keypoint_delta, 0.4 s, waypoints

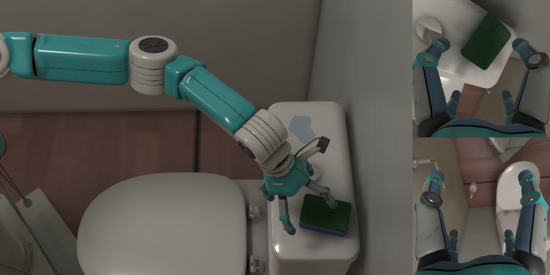R -451 867 287, 0 100 0, 78 0 62, 126, tips 0 -73 123, 72 0 123, 0 72 123, -72 0 123. L 116 1047 489, 36 92 -13, 87 -39 -32, 114, tips 0 64 123, 64 0 123, 0 -64 123, -64 0 123. Camera 1125, -5 85 52, 100 6 0

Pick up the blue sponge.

R500500501 L508504494509497512495502493t500500500i500500500m500500500r500500499
